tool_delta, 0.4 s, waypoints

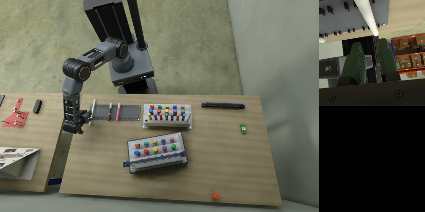R -550 1004 370, 3 71 70, -100 0 5, 22. Base. Camera 1934, -6 92 38, 100 6 0

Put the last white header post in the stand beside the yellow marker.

R501502559499500500500 B500500500
